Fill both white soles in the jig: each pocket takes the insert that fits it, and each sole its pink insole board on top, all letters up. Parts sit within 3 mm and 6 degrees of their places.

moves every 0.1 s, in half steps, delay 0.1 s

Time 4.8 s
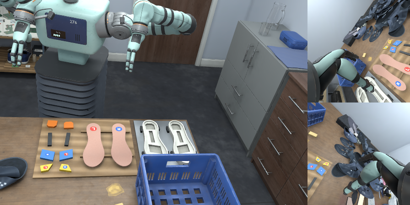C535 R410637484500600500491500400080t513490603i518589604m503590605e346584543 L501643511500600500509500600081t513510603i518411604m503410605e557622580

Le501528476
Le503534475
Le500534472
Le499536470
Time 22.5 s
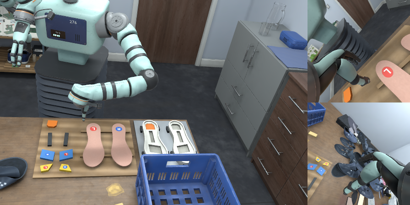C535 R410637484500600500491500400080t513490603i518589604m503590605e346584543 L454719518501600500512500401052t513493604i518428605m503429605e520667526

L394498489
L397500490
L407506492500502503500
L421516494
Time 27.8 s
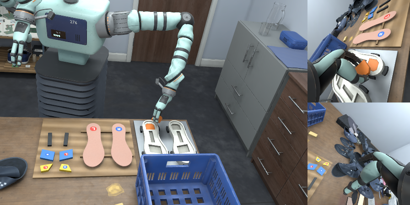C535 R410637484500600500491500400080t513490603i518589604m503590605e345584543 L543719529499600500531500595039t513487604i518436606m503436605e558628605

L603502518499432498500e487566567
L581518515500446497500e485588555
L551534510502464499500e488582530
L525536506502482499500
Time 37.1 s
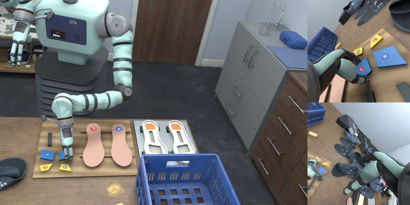C535 R410637484500600500491500400080t513490603i518589604m503590605e346584543 L448734471500600500455500589043t512489605i518434606m504433605e496697539

Lt501494500i500503500m500500499
Lt501493499
L500494500i499504499m500502500
L500478500t500495499i499505499m500503500
L502458503e498492491
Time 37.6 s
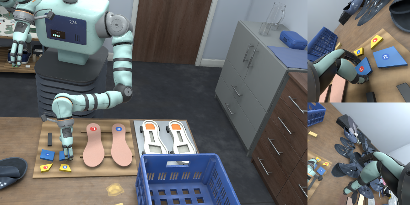C535 R410637484500600500491500400080t513490603i518589604m503590605e346584543 L448733470500600500455500589042t513488604i518434605m504433605e496697538

L513440507m500502500e505492493
L530430509e514496499
L561448513e540498512
L589472519e568498525
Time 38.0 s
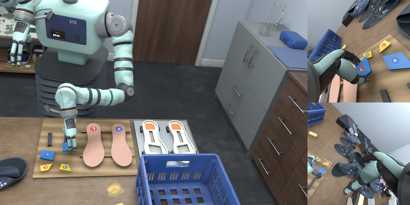C535 R410637484500600500491500400080t513490603i518589604m503590605e346584543 L453721472499600500455500589042t513488604i517435605m503434605e498696538

L604488522500502497500
L607494522
L605496524500502500500
L604498522e589472547
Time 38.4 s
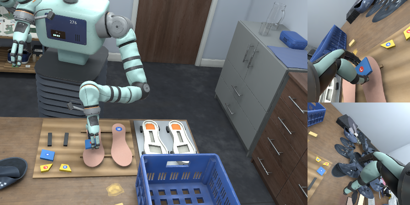C535 R410637484500600500491500400080t513490603i518589604m503590605e346584543 L475719476500600500456500590042t513488604i517435605m503434605e515695546

L603498523
L603496523502502499500
L604496522
L604496522
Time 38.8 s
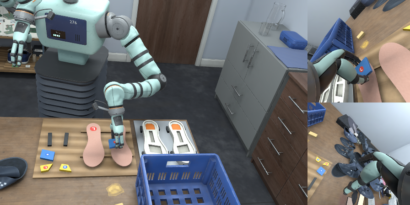C535 R410637484500600500491500400080t513490603i518589604m503590605e346584543 L498719481500600500457500590042t513488604i517435605m503434605e534688558

L604496525
L603496523499502498500
L604496522
L603496523
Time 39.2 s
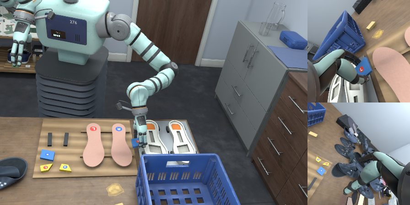C535 R410637484500600500491500400080t513490603i518589604m503590605e346584543 L522719486500600500458500591042t513488604i517435605m503434605e547679571

L603496523500502500500
L603496523
L603496523
L603496523500500497500
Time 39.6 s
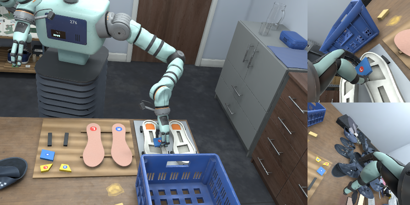C535 R410637484500600500491500400080t513490603i518589604m503590605e346584543 L545719490500600500460500591042t513488604i517435605m503434605e554668583

L603498523500502497500
L597502523
L572516517t499494500i501504500
L546530512
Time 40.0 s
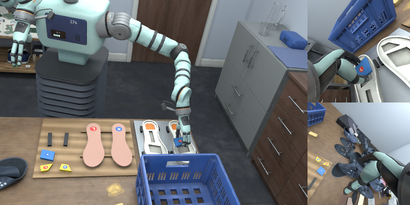C535 R410637484500600500491500400080t513490603i518589604m503590605e345584543 L567720495500600500461500592042t512488604i517435605m503434605e556662589

L521532507
L502524503
L497510502
hold
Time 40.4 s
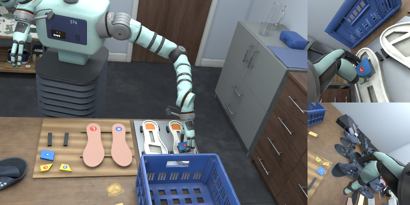C535 R410637484500600500491500400080t513490603i518589604m503590605e345584543 L571727496500600500460500592042t511488605i518435606m503434605e555665589

L500496503
hold
L498496501
L497496500500502500500t501494499
